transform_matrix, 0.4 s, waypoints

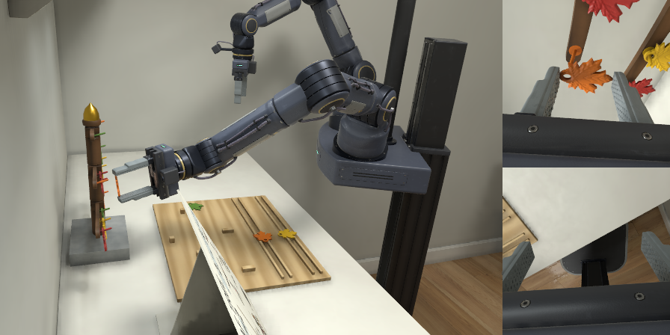R 446 3 286, 0 0 -100, 0 -100 0, 110. L 606 609 204, 70 70 -13, -11 -6 -99, 53. Base. Camera 252 1440 591, 9 -93 -36, -99 -12 6
right matrix: 1.000 -0.001 -0.001 0.446 -0.001 -1.000 -0.002 0.003 -0.001 0.002 -1.000 0.286; gripper: 0.110
left matrix: 0.707 -0.115 0.698 0.606 -0.706 -0.063 0.705 0.609 -0.037 -0.991 -0.126 0.204; gripper: 0.053
base: 0.000 0.000 0.000

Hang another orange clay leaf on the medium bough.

right matrix: 1.000 -0.001 0.000 0.446 -0.001 -1.000 -0.002 0.003 0.000 0.002 -1.000 0.286
left matrix: 0.700 -0.121 0.703 0.623 -0.712 -0.052 0.700 0.616 -0.048 -0.991 -0.122 0.198; gripper: 0.047
